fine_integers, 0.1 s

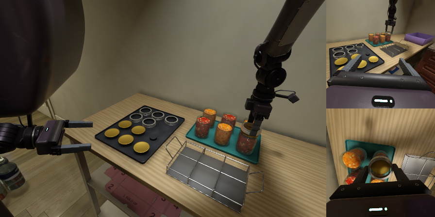R 222 -665 126, 0 0 -100, -85 53 0, 70. L 248 -63 155, 11 -98 -18, -99 -11 0, 110. Base. Camera -192 -202 476, 85 -21 -48, -22 -98 3
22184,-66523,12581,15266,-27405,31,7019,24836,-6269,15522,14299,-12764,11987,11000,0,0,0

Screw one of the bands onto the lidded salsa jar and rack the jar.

22233,-66534,12376,15257,-27411,27,6383,24853,-6290,15516,14297,-12757,11986,11000,13,-5,1
